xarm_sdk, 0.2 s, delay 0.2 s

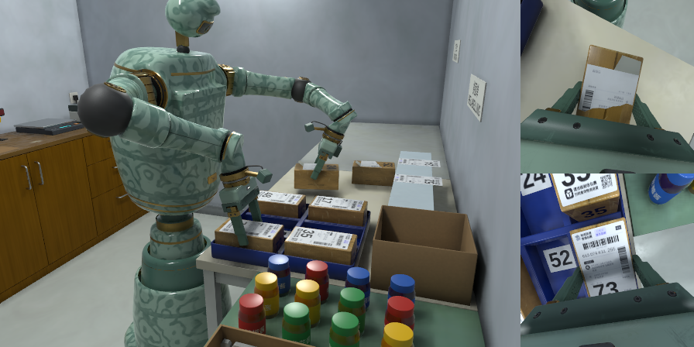R 397 -271 62, 25 1 -97, 0 -100 -1, 84. L 438 199 76, -40 -8 -91, -20 98 1, 81. Base. Camera 737 -1071 475, -35 89 -30, 93 36 -2
right.set_servo_cartesian([396.7, -271.5, 62.0, -179.5, -14.4, -0.4])
right.set_gripper_position(650)
left.set_servo_cartesian([438.5, 199.3, 76.3, 179.7, -23.9, -168.1])
left.set_gripper_position(628)
base.move(0.0, 0.0, 0.0)

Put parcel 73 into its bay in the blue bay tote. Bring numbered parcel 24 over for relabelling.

right.set_servo_cartesian([396.4, -270.8, 60.8, -179.5, -14.3, -0.4])
right.set_gripper_position(746)
left.set_servo_cartesian([463.7, 108.3, 67.6, 180.1, -23.5, -166.0])
left.set_gripper_position(584)
